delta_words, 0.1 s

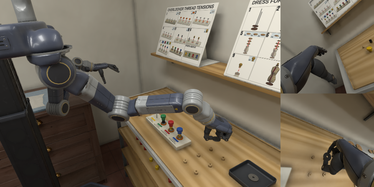R 266 496 597, 1 100 8, 99 -2 11, 14, tips 18 26 107, 17 66 108, 7 45 64, -10 43 57, -22 42 52. L -231 388 1187, 45 87 21, -78 50 -37, 96, tips 15 12 123, 21 -106 124, 4 -106 125, -13 -107 122, -28 -104 102. Base. Camera 589, -3 41 91, 100 8 0

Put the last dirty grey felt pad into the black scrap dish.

R right 29 down 10 near 38 cw 7 close 14t500515493i503484492m500500501r500499501l500500500 L right 0
